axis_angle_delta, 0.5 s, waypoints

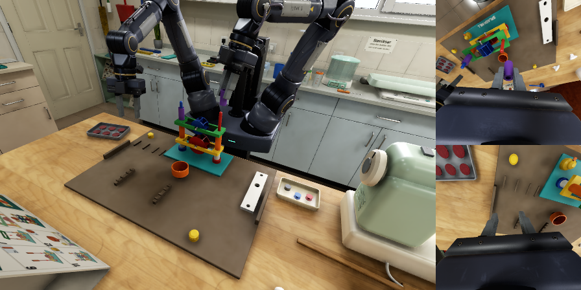R 468 -236 163, 16 6 -98, -34 94 0, 46. L 405 90 289, 27 -15 -95, 50 87 1, 19. Base. Camera 935 299 491, -77 -31 -56, -42 90 7

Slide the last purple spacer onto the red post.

right position: 0.0 0.0 0.0; rotation: -0.41 0.74 -0.53 0.3
left position: -1.8 -1.3 -0.9; rotation: -0.67 0.73 -0.15 0.7; gripper: 0.0
base: 0.0 0.0 0.0
